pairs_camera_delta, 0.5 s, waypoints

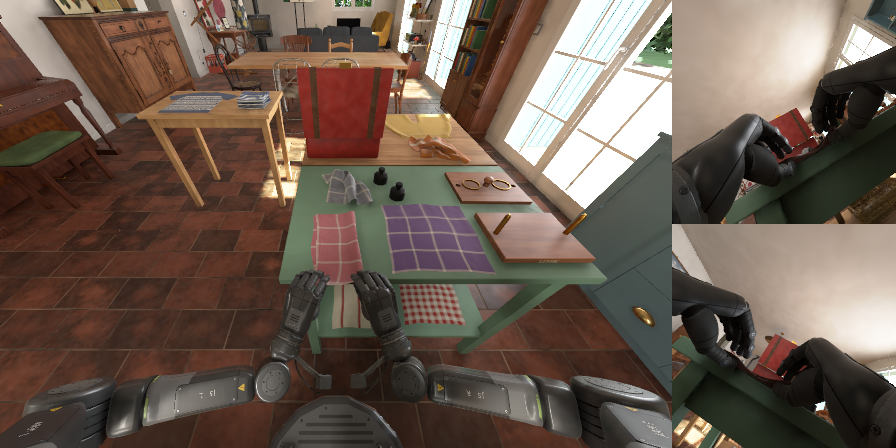R 53 148 571, -35 -38 86, -13 -89 -45, 9, tips 15 36 125, 21 62 125, 4 59 125, -12 56 122, -28 60 109. L -31 149 570, 36 -37 85, -13 89 44, 10, tips 15 -33 125, 21 -58 126, 4 -58 126, -13 -59 122, -28 -65 110. Base. Head 0 40. Camera 527, 0 -70 -71

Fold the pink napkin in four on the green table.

R: position x=+0 y=+5 z=+2 grip=-9 thumb thumb_x=+0 thumb_y=+11 thumb_z=-1 index index_x=+0 index_y=-9 index_z=+0 middle middle_x=+0 middle_y=-10 middle_z=+0 ring ring_x=+0 ring_y=-9 ring_z=+0 little little_x=+0 little_y=-10 little_z=+0 | L: position x=-1 y=+5 z=+2 grip=-10 thumb thumb_x=+0 thumb_y=-9 thumb_z=+0 index index_x=+0 index_y=+11 index_z=-1 middle middle_x=+0 middle_y=+11 middle_z=+0 ring ring_x=+0 ring_y=+11 ring_z=+0 little little_x=+1 little_y=+11 little_z=+0 | base forward=+0 left=+0 turn_left=+0.0
